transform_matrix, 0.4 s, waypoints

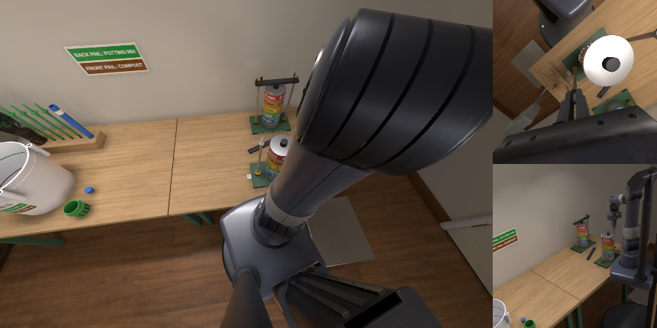R 265 -224 1094, 0 0 -100, 58 81 0, 7. Base. Head -23 61. Camera 1 128 1555, 45 -19 -87, -38 -92 0
matrix: -0.811 0.585 0.000 0.265 0.585 0.811 0.000 -0.224 0.000 0.000 -1.000 1.094; gripper: 0.007
base: 0.000 0.000 0.000
head: -0.394 1.059

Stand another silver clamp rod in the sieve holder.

matrix: -0.997 0.078 0.001 0.265 0.078 0.997 -0.001 -0.225 -0.001 0.000 -1.000 1.094; gripper: 0.027
